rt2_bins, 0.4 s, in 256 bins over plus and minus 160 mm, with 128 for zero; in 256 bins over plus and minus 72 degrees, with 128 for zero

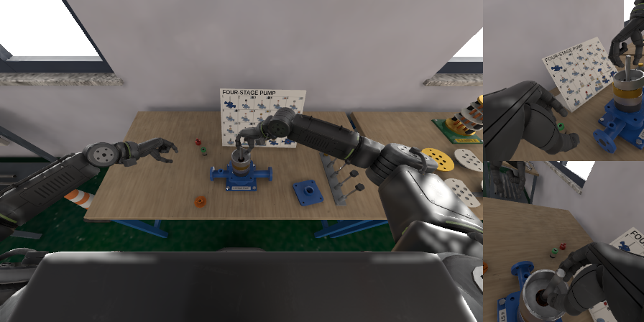R 500 -4 1033, -21 22 -95, 71 70 0, 25, tips 14 20 104, 20 56 105, 6 58 104, -8 36 48, -18 35 43. L 459 254 1049, 0 -50 -86, -92 33 -20, 17, tips 13 -19 104, 13 -60 105, 6 -36 62, -8 -34 56, -18 -33 50. Base. Head 0 57. Camera 124 2 1536, 54 0 -84, 0 -100 0

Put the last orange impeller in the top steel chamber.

0 132 70 166 137 122 109 86 128 121 128 128 136 128 128 135 128 128 128 132 128 128 130 102 115 62 131 137 108 200 128 128 128 128 128 128 128 128 128 128 128 128 128 128 128 128 128 128 128 128
